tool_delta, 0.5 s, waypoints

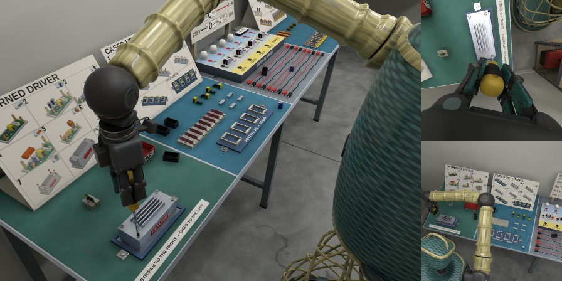R -157 512 473, 0 100 0, 55 0 -84, 31. Base. Camera 726, 2 62 78, 100 -3 0

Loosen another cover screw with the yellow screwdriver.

R497501502500500380495 B500500500
